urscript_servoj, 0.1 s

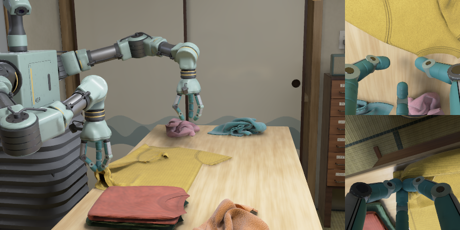R joints 66 48 -65 129 -147 133 165, 383 -215 884, -1 0 -100, 73 68 -1, 2, tips 0 -10 144, 8 4 143, -8 4 143. L joints 106 27 -112 71 -102 97 -140, 606 201 960, 1 0 -100, -87 -50 -1, 42, tips 0 29 146, 25 -14 146, -25 -15 146. Torso joints 325. Base. Camera 850 -1367 1290, -19 96 -20, 98 19 -3
servoj([1.1586, 0.8370, -1.1359, 2.2513, -2.5633, 2.3213, 2.8778]) # right
rq_move(252) # right
set_thumb([0.000, -0.010, 0.144]) # right
set_index([0.008, 0.004, 0.143]) # right
set_middle([-0.008, 0.004, 0.143]) # right
servoj([1.8504, 0.4670, -1.9558, 1.2383, -1.7743, 1.6938, -2.4378]) # left
rq_move(179) # left
set_thumb([0.000, 0.029, 0.146]) # left
set_index([0.025, -0.014, 0.146]) # left
set_middle([-0.025, -0.015, 0.146]) # left
set_torso([0.325])
set_base([0.000, 0.000, 0.0000])

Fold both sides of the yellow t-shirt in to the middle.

servoj([1.1606, 0.8176, -1.1481, 2.1293, -2.5467, 2.3202, 2.8479]) # right
rq_move(236) # right
set_thumb([0.000, 0.007, 0.134]) # right
set_index([-0.014, -0.008, 0.127]) # right
set_middle([0.014, -0.008, 0.127]) # right
rq_move(178) # left
set_index([0.027, -0.015, 0.146]) # left
set_middle([-0.026, -0.015, 0.146]) # left
